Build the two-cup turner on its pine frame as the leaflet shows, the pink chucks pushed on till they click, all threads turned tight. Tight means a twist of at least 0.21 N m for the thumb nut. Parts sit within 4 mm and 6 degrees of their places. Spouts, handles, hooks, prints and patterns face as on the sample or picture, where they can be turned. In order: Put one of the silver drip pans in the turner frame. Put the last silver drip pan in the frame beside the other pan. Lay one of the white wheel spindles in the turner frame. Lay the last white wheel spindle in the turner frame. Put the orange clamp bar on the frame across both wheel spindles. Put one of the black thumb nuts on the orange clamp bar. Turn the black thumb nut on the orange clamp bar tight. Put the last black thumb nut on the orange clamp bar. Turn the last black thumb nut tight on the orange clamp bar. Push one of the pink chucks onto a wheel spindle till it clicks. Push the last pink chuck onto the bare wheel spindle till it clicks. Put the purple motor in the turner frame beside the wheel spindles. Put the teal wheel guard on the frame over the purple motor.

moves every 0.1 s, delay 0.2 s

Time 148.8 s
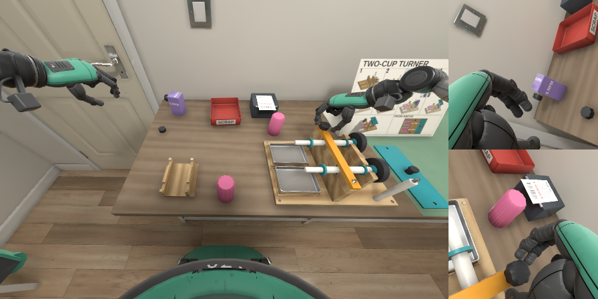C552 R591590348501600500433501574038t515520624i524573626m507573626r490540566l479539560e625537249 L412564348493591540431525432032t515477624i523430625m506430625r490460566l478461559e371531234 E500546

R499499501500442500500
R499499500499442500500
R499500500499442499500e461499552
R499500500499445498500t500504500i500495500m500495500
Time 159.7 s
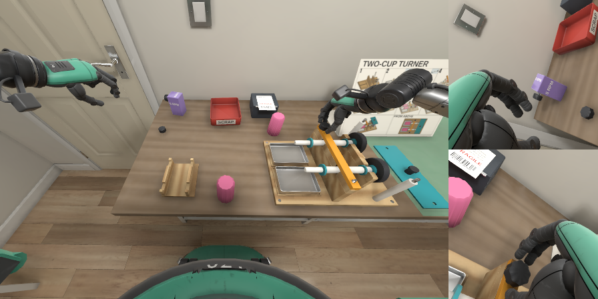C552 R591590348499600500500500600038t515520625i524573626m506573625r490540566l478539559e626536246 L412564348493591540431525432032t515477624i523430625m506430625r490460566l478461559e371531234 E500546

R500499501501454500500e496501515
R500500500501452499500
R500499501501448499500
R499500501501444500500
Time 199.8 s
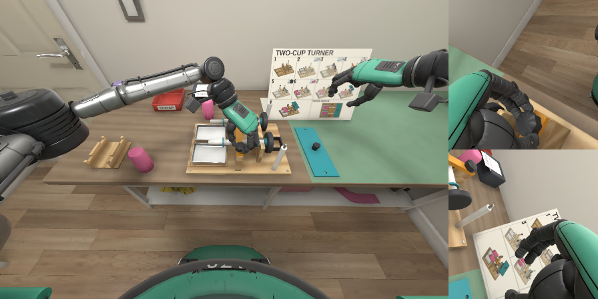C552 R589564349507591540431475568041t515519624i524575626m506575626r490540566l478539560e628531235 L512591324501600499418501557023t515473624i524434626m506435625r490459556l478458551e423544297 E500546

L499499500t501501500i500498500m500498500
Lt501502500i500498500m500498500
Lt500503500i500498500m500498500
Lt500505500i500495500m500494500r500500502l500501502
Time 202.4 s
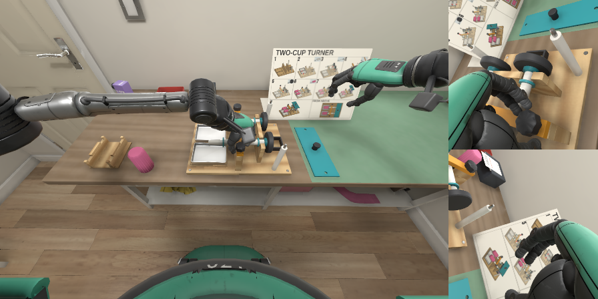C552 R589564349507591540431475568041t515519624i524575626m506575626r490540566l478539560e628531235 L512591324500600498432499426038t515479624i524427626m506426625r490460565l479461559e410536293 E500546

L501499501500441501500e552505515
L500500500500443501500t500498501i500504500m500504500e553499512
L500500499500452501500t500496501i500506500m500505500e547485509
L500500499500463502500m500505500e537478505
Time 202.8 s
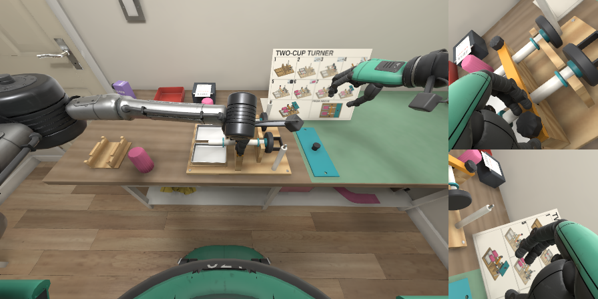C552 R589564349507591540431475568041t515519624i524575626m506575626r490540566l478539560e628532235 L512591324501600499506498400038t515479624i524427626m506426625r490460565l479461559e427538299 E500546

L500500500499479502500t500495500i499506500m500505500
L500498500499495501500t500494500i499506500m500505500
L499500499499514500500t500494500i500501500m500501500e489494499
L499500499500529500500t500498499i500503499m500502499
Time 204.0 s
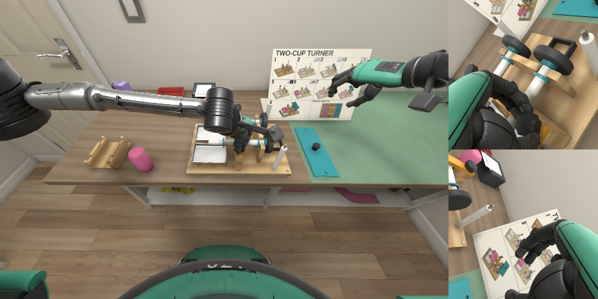C552 R589564349507591540431475568041t515519624i524575626m506575626r490540566l478539560e628532235 L512591324499600498446498416023t517472624i524434625m506433625r490460562l479460556e414530295 E500546

L499499501500543499500
L499499501500543499500r500499498l500500498
L499499501499544499500e511528505
L499499501499549499500
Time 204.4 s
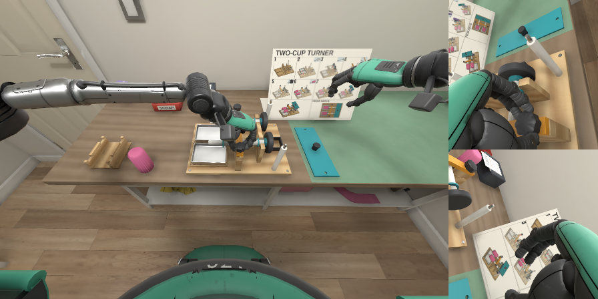C552 R589564349507591540431475568041t515519624i524575626m506575626r490540566l478539560e628531235 L512591324499600499406499467023t516472624i524434626m506433625r490460559l479460553e409531292 E500546

L499500501499554499500t499486496r499499499l500499499
L500499501500552499500
L500499500500544499500t499487496
L500499500499529500500t499494499i499505499m500504499
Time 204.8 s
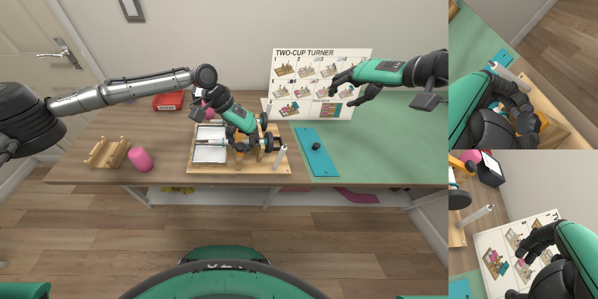C552 R589564349507591540431475568041t515519624i524575626m506575626r490540566l478539560e628531235 L512591324500600499406500533023t516472624i524434626m506433625r490459557l479459552e417541296 E500546

L500499500499513500500t500499500i500499500m500499500r501501501l500501500
Lt500501500
Lt500501500i500498500m500498500
Lt500502500i500498500m500498500
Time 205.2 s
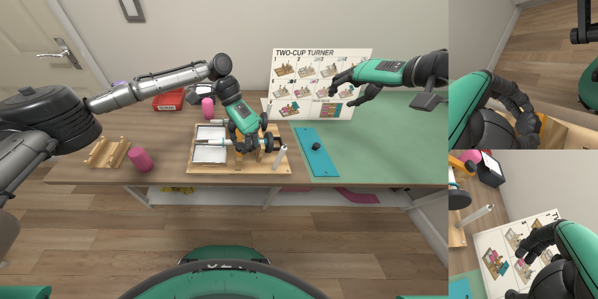C552 R589564349507591540431475568041t515519624i524575626m506575626r490540566l478539560e628531235 L512591324500600499429501570025t516473625i524433626m506433625r490459557l478459552e428543299 E500546

Lt500503500i500497500m500497500
Lt499506500i500494500m500495500r499500503l501501502
Li499496500m500497500r499500504l501501505
hold
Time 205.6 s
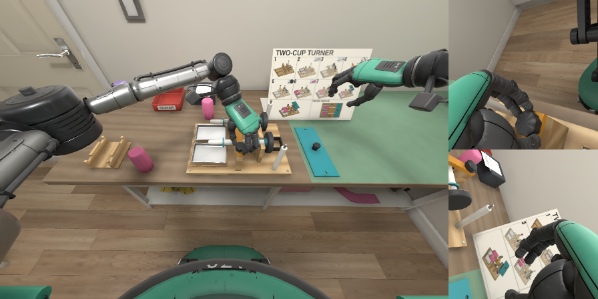C552 R589564349507591540431475568041t515519624i524575626m506575626r490540566l478539560e628531235 L512591324501600499429501570031t516475625i524430626m506429625r491459558l478460552e428543299 E500546

Lr500500502
Lr500500502l500500502
Lr500500502l500500502
Lr500500502
Lr500500502l500500502
Lr500500502
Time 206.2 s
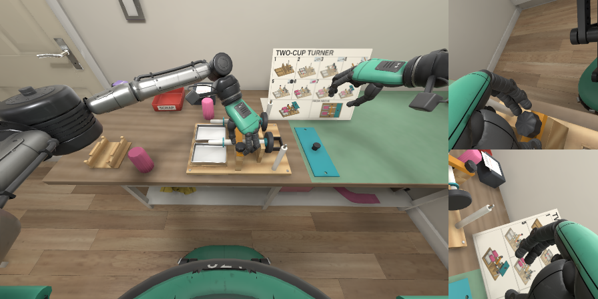C552 R589564349507591540431475568041t515519624i524575626m506575626r490540566l478539560e628531235 L512591324500600499429501570038t515480625i524426626m506427625r490459563l479461558e428543299 E500546

Lr500500502
L500500500500497500500
L500500500500485500500e486496497
L499500500500471501500
L498499500500457501500
L499499499500449500500e462488487
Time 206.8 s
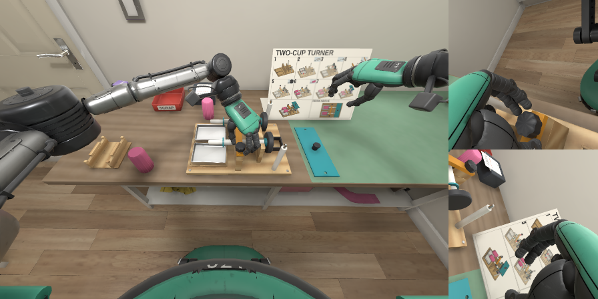C552 R589564349507591540431475568041t515519624i524575626m506575626r490540566l478539560e628531235 L512591324500600499423501564038t515480625i524426626m506427625r490460566l478461559e426542298 E500546

L500499499500449499500
L500499499500453500500
L500499499500455500500
L500499499500455500500e494489497
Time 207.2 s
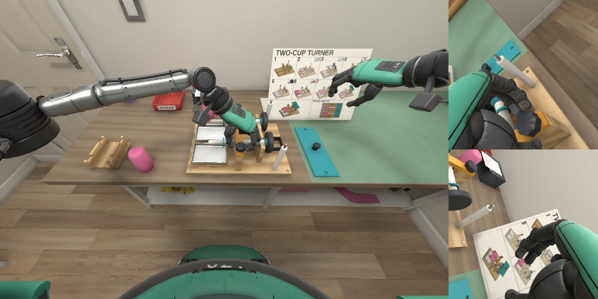C552 R589564349507591540431475568041t515519624i524575626m506575626r490540566l478539560e628531235 L512591324500600499400500504038t515480625i524426626m506427625r490460566l478461559e412538294 E500546

L501500499500455500500
L500500500500451500500
L501499501500447500500
L501499501500444500500e533501515
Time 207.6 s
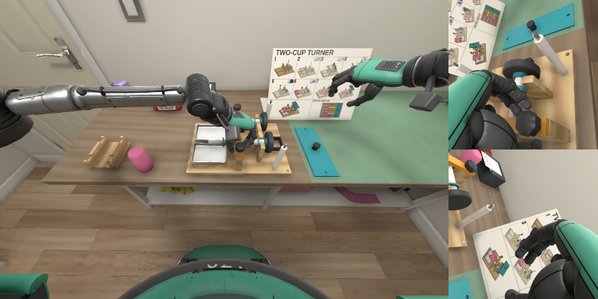C552 R589564349507591540431475568041t515519624i524575626m506575626r490540566l478539560e628531235 L512591324500600498417499444038t515480625i524426626m506427625r490460566l478461559e409533292 E500546

L501500500500442501500
L501500500500442501500e550503516
L501500500500442501500t500498500i500504500m500502500
L500500500499449501500t500495500i500507500m500505500e548502508
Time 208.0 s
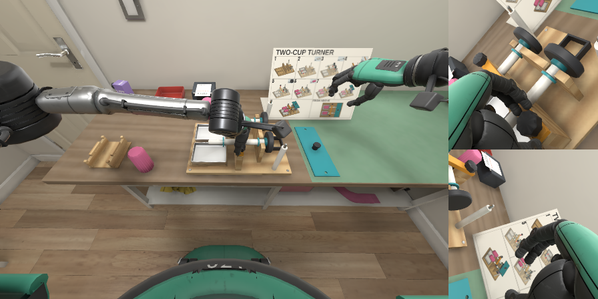C552 R589563349507591540431475568041t515519624i524575626m506575626r490540566l478539560e628531235 L512590324501600498479498402038t515480625i523426626m506427625r490460566l478461559e420533297 E500546

L500500499499459502500t500495500e540491505
L500499500500474502500t500495500i500507500m501505500e526486502
L500499500500490501500t500495500i500507500m501505500
L499499500500509500500t499500500i500505500m500505500e494488500
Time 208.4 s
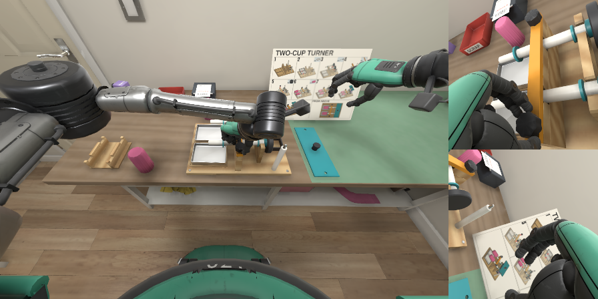C552 R589564349507591540431475568041t515519624i524575626m506575626r490540566l478539560e628531235 L512591324502600499548498412030t515476625i524432626m506430625r490460566l478461559e438534301 E500546

L499500499500525500500t500501500i500502499m500503500
L499500499500540500500t500489497i499508497m500504498r500500499
L500500499499550500500t501476493i498513496m500507496r500500497l501500498
L499500499500556500500t502470490i498516495m499511495
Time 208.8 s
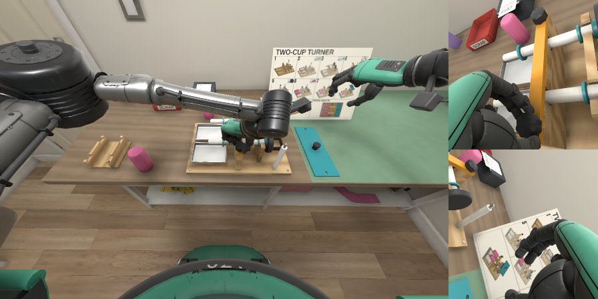C552 R589564348507591540431475568041t515519624i524575626m506575626r490540566l478539560e628531235 L512590324501600499542499409026t515476625i524435627m506435626r490460566l478461559e438528301 E500546

L499499499500558499500t503469489i497518494m499512495r500500497l501499497
L499499500500556499500r500500497e456500483
L499500500500553499500l501500498
L499500499500549499500r500500497l500500498
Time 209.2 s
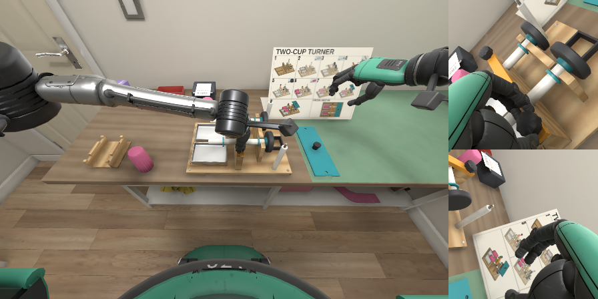C552 R589563348507591541431475568041t515519624i524575626m506575626r490540566l478539560e628531234 L512590324500600498469498405022t515473624i524435626m506435625r490460563l479460557e419528297 E500546

L499500500500546499500
L499499500500544499500i497520493r500499497l500500498
L499499500499543499500
L500499500499543499500r500499497l500499498
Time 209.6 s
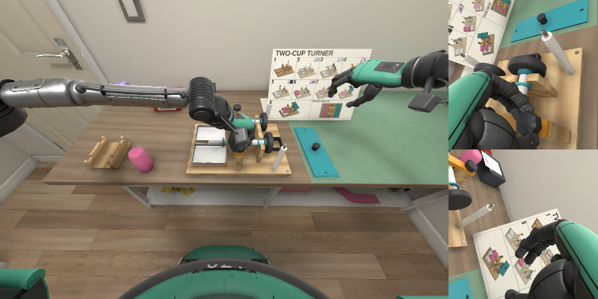C552 R589564349507591540431475568041t515519624i524575626m506575626r490540566l478539560e628532235 L512591324499600499414499448022t515472624i524435626m506435625r490460560l479460555e409529292 E500546

L499499500499544499500e517528508
L499500500500549500500
L499500500500553500500t502472489r500499499l500499498
L499499500500548500500
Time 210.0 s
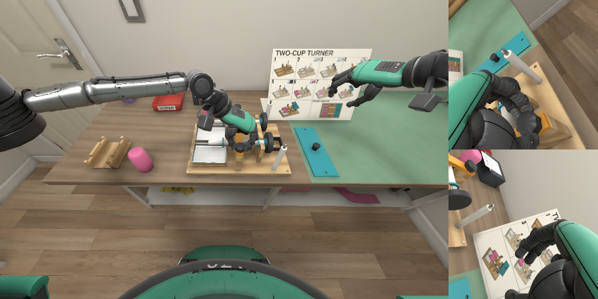C552 R589564349507591540431475568041t515519624i524575626m506575626r490540566l478539560e628531235 L512591324500600499400500506022t515472624i524435626m506435625r490459557l478459552e412536294 E500546

L499499500499537499500t501480494i498514496m500508497l500500499
L499499500499521500500t500494499i500504499m500503499l500500501
L499499500500508500500t500501500i500499500m500499500r500501501
Lt500501500i500499500m500499500l500500501
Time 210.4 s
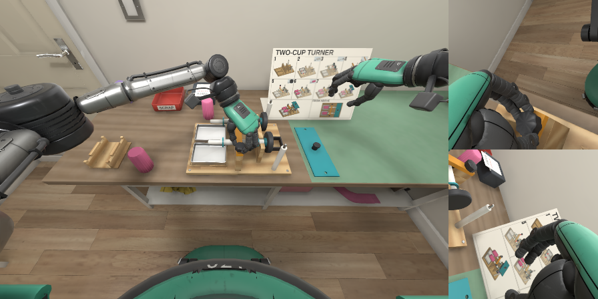C552 R589564349507591540431475568041t515519624i524575626m506575626r490540566l478539560e628531235 L512591324501600499424501565022t515472624i523434626m506435625r490458556l478458551e426542298 E500546

Lt500502500i499498500m500498500
Lt500502500i500498500
Lt500506499i500493499m500494499r500500501l500500501
Lt500505500m500492500r500501504
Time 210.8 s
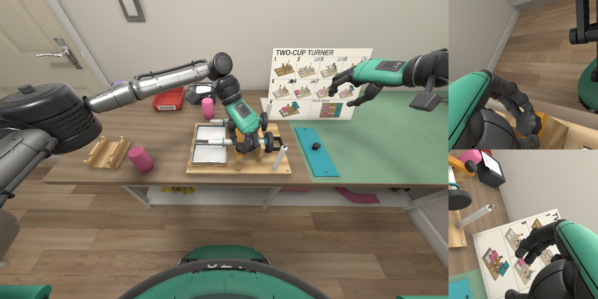C552 R589564349507591540431475568041t515519624i524575626m506575626r490540566l478539560e628531235 L512591324501600499429501571028t515475624i523431627m506432625r490459557l478459552e428542299 E500546

Li500496499m501493500l501502504
Lm501498500l501501503
Li500501500r499499504l501503504
Lm500502500l501501503
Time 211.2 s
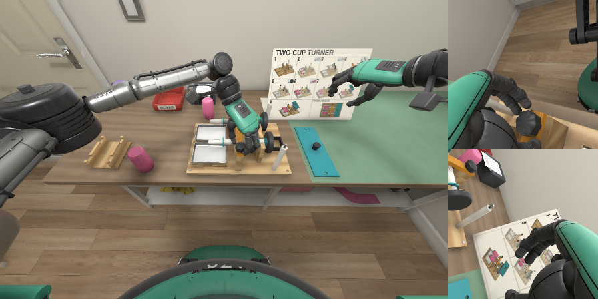C552 R589564349507591540431475568041t515519624i524575626m506575626r490540566l478539560e628531235 L512591324500600499429501571039t515480624i524426626m506425625r490460561l478460554e428542299 E500546

Lr500499503l501501503
Lr500500502
Ll500500502
L500500500500497500500r500501501
L500500500500487500500r500501501e487496497
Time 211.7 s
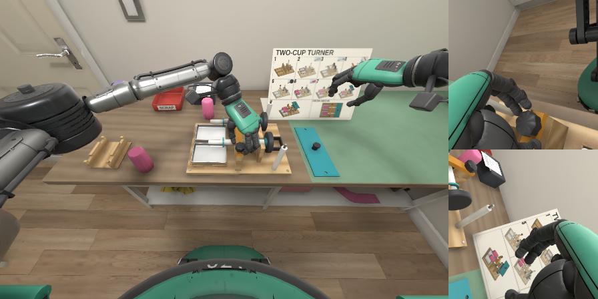C552 R589564349507591540431475568041t515519624i524575626m506575626r490540566l478539560e628531235 L512591324500600499429501571038t515480624i524426626m506427625r490459565l479461559e428542299 E500546

L499500500500474501500
L499499499500462501500
L499500499500454500500e464490488
L499500499500451499500
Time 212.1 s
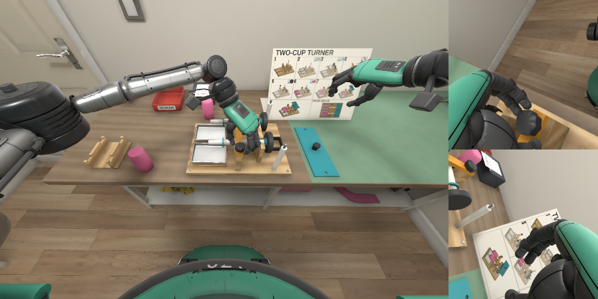C552 R589564349507591540431475568041t515519624i524575626m506575626r490540566l478539560e628531235 L512591324499600499414500551038t515480624i524426626m506427625r490460566l479461560e423541298 E500546

L500499499500451499500
L501499499500454500500
L501499499500456500500
L500499499500456500500e498492499
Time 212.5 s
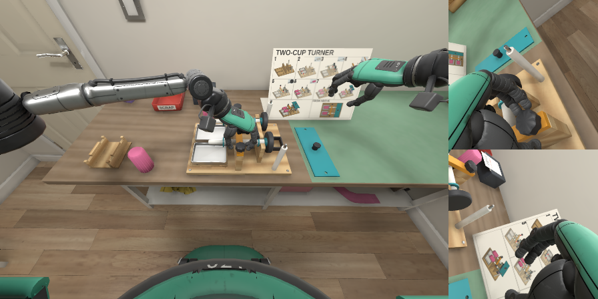C552 R589564349507591540431475568041t515519624i524575626m506575626r490540566l478539560e628531235 L512591324500600499401500486038t515480624i524426626m506427625r490460566l479461560e411536293 E500546

L500499499500455500500
L501500500500453500500
L501500500500450500500
L501500501500449500500e533501514
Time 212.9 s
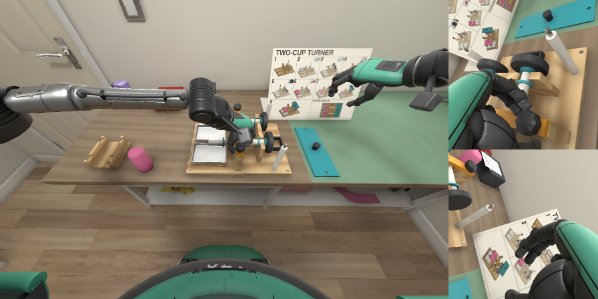C552 R589564349507591540431475568041t515519624i524575626m506575626r490540566l478539560e628531235 L512591324500600499428499431038t515480624i524426626m506427625r490460566l479461560e409531292 E500546

L501499501500448501500
L501499500500448501500e546502514
L500500499500448501500
L500500500499452501500t500495500i500506500m500505500e545506508
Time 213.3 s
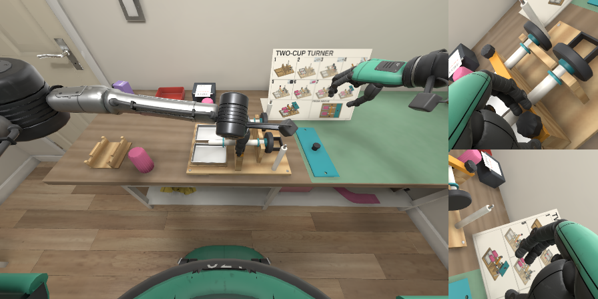C552 R589564349507591540431475568041t515519624i524575626m506575626r490540566l478539560e628532235 L512591324501600499491499400038t515480624i524426626m506427625r490460566l479461560e421533298 E500546

L500501500499460502500e539495505
L500500499499472502500t500495500i500506500m500505500e529487503
L500499499500486501500t500496500i500506500m500505500
Lt500496500i500506500m500505500
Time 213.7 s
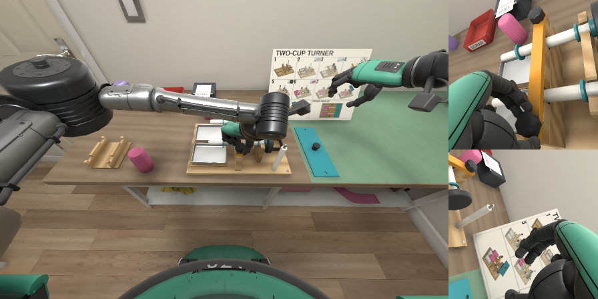C552 R589564349507591540431475568041t515519624i524575626m506575626r490540566l478539560e628532235 L512591324501600499550499414030t515476624i524431626m506431625r490460566l479461560e438534301 E500546

Lt500496500i500501500m500500499
Lt501491498i499506498m500504498r500500499l500500499
L500500499t502480494i498511496m500509496r500500497l501500497
Lt503471489i498517494m499514495
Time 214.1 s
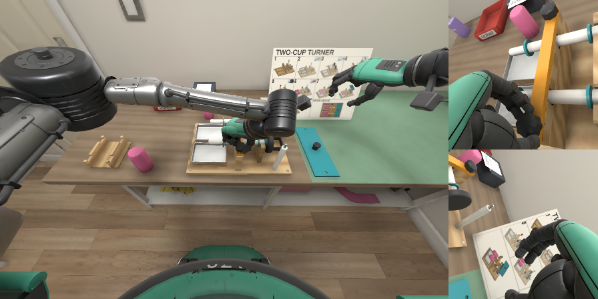C552 R589563349507591540431475568041t515519624i524575626m506575626r490540566l478539560e628531234 L512591324501600499556499417026t515474625i524433626m506433625r490460566l479461560e442531301 E500546

Lr500500497
L500499500500501500500t503472489i497518494m499514495r500500497l501499497
L500499500500512500500m500513495
L500499500500526500500r500500497e478491498
L499500500500541499500r500500497l500500498
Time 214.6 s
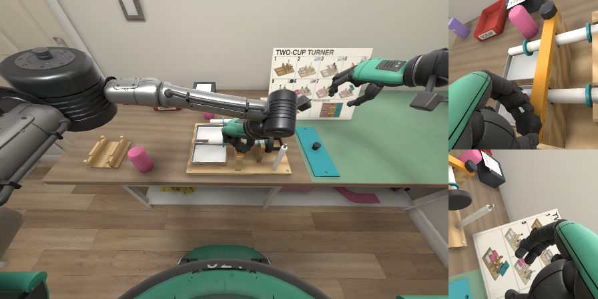C552 R589564349507591540431475568041t515519624i524575626m506575626r490540566l478539560e628531235 L512591324500600499555499416022t515472624i524434626m505435625r490460562l479461556e442531301 E500546

L499500500500551499500e454491492
L499499500500556500500r500499497l500500498
L499499500500558500500e453496485
L499500499500557499500
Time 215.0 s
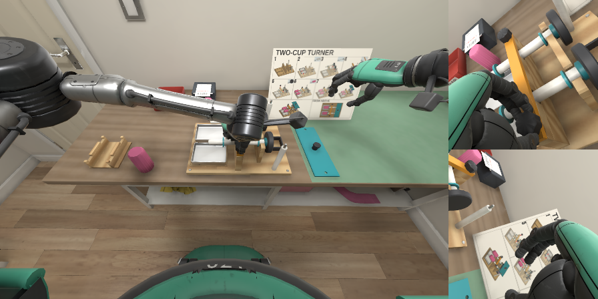C552 R589563349507591540431475568041t515519624i524575626m506575626r490540566l478539560e628531235 L512591324500600499497499400022t516472624i523434626m506435625r490460559l479460553e429527299 E500546

L499500499500556499500t502472489r500499499l500499499e468494485
L499500499500551499500e479492489
L499500500500544499500
L500499500500540499500i498518494r499499499l500499499
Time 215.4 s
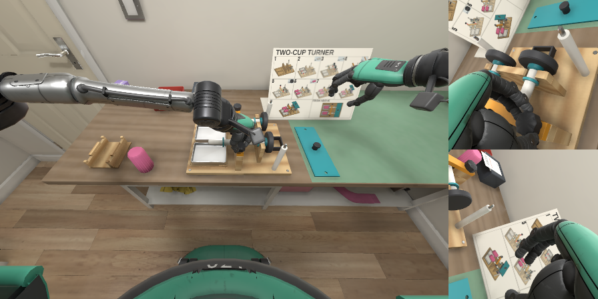C552 R589564349507591540431475568041t515519624i524575626m506575626r490540566l478539560e628532234 L512591324499600499426499432022t515471624i523434626m506435625r490459557l479460552e412526293 E500546

L500499500499540499500
L500499500499541499500e505532504
L499499500500543500500e514537507
L499499500500549500500
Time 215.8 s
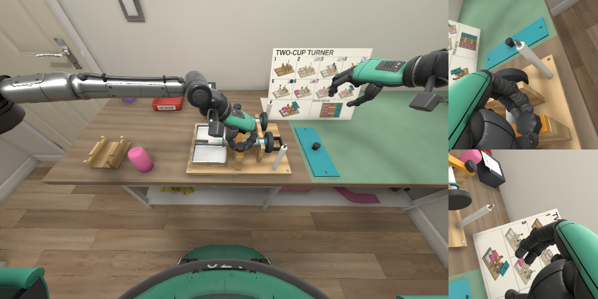C552 R589564349507591540431475568041t515519624i524575626m506575626r490540566l478539560e628531235 L512591324500600499401500483022t515472624i524434626m506435625r490458556l478459551e410528292 E500546

L500499500500553500500
L500499500500548499500
L500499500500537499500t502480494i498513497m500509497r500499500e532502509
L499499499501521500500t500494499i499504499m500503499r500499500
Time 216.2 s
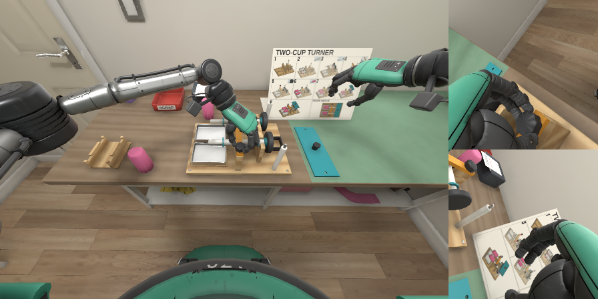C552 R589564349507591540431475568041t515519624i524575626m506575626r490540566l478539560e628531234 L512591324500600499413501550022t515471624i524434626m506435625r490458556l478459551e419540296 E500546

Lt500501500i500499500m500499500r500501500
L499499500t500501500i500499500m500499500r500501500
Lt500501500i500498500m500498500
Lt500502500i500498500m500498500
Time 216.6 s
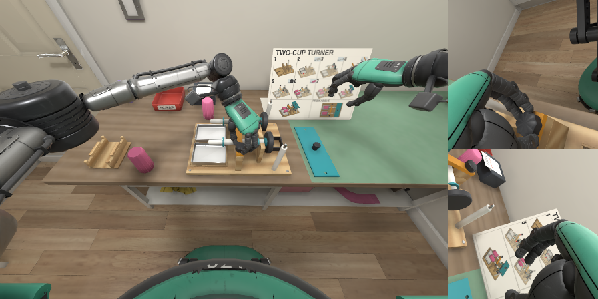C552 R589564349507591540431475568041t515519624i524575626m506575626r490540566l478539560e628531235 L512591324501600499429501570025t514473624i524432626m506433625r490458556l478459551e428541299 E500546

Lt500506499i500494499m500494499r500500502l500501501
Lt500506500m500493499r500500504l500501503
Li500497500m500495500r500501503l501503504
Lm500499501r500501506l501501505
hold
